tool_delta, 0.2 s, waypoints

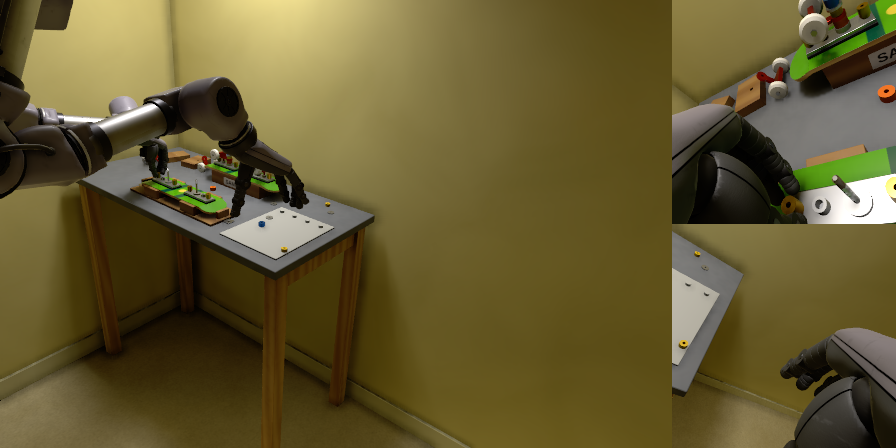R -106 342 787, 0 100 0, 77 0 64, 96, tips 15 -12 123, 26 105 124, 5 106 125, -16 106 122, -40 102 103. L -509 501 1342, 0 100 -1, -21 -1 -98, 15, tips 16 -32 124, 22 -62 126, 5 -62 126, -12 -41 58, -27 -38 53. Base. Camera 1348, 4 43 90, 100 -8 0

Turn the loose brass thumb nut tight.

R500500500500500500500 L500499499501500446501t500501500i500500500m500500500r500500505l500500503 B500500500
